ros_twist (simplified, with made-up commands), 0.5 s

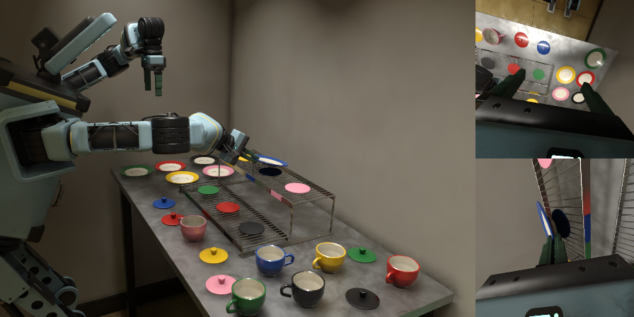R 714 -222 202, 85 -1 -52, -52 -1 -85, 3. L 432 22 418, 0 0 -100, 0 100 0, 110. Base. Camera -9 -1395 666, 46 83 -32, 88 -48 3

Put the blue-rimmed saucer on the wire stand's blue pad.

right_twist: {linear: {x: 0.013, y: 0.004, z: -0.061}, angular: {x: -0.02, y: 0.06, z: 0.00}}
right_gripper: {position: 0.000}
left_twist: {linear: {x: 0.000, y: 0.000, z: 0.000}, angular: {x: 0.00, y: 0.00, z: 0.00}}
left_gripper: {position: 0.110}
cmd_vel: {linear: {x: 0.000, y: 0.000}, angular: {z: 0.000}}
